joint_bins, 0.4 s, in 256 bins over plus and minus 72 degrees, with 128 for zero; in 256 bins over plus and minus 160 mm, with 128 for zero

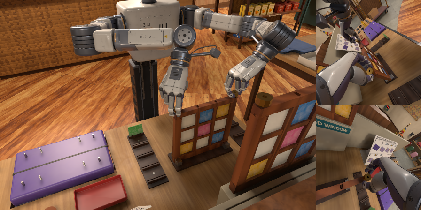R joints 103 24 -94 87 66 -101 102, 633 -128 277, 0 0 -100, 73 -68 0, 29, tips 15 25 124, 24 68 125, 7 69 125, -10 42 58, -21 40 53. L joints 91 27 -75 62 114 -84 -58, 632 103 277, 1 0 -100, 6 100 0, 17, tips 15 -31 124, 24 -65 126, 6 -62 126, -10 -43 56, -22 -42 51. Torso joints 709. Base. Camera 1135 -393 719, -74 29 -60, 38 92 -3

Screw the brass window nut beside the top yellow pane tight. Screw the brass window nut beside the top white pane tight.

124 148 133 139 135 172 54 78 128 128 128 128 128 128 128 128 128 128 128 131 129 128 130 127 130 128 131 126 132 133 81 128 136 128 128 123 128 128 120 128 128 130 131 128 128 129 131 128 128 128
